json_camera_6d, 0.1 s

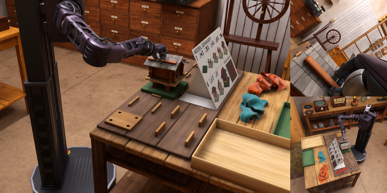R 78 -176 1491, 41 64 65, 45 -76 47, 8, tips 13 28 104, 20 48 106, 5 49 105, -8 36 47, -18 35 42. Base. Camera 778, 3 -87 -49
{"arm": {"position": [0.078, -0.176, 1.491], "rotation": [-0.791, -0.099, 0.603, 0.451, -0.761, 0.466], "gripper": 0.008, "thumb": [0.013, 0.028, 0.104], "index": [0.020, 0.048, 0.106], "middle": [0.005, 0.049, 0.105], "ring": [-0.008, 0.036, 0.047], "little": [-0.018, 0.035, 0.042]}, "base": [0.000, 0.000, 0.000]}

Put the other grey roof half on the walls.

{"arm": {"position": [0.076, -0.174, 1.494], "rotation": [-0.791, -0.100, 0.604, 0.451, -0.763, 0.464], "gripper": 0.000, "thumb": [0.014, 0.042, 0.100], "index": [0.019, 0.040, 0.103], "middle": [0.005, 0.043, 0.103], "ring": [-0.008, 0.036, 0.048], "little": [-0.018, 0.035, 0.043]}, "base": [0.000, 0.000, 0.000]}
